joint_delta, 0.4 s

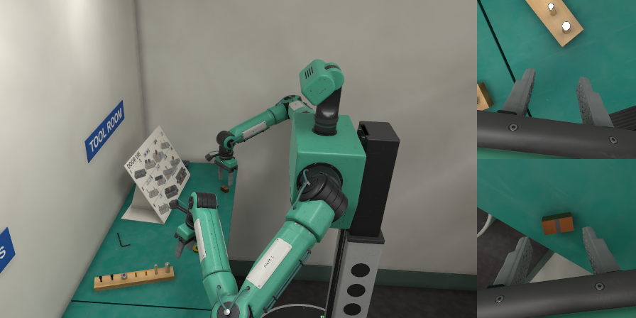R joints 26 81 -48 119 -108 75 -10, 416 -448 62, 0 0 -100, 72 -69 0, 60. L joints 45 44 -54 130 -131 100 36, 489 178 154, 33 -5 -94, -50 -85 -13, 49. Torso joints 673. Base. Camera 247 1253 1071, 6 -88 -46, -100 -8 3

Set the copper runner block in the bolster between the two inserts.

R491492493489491490492500 L500500500500500500500500 B500500500
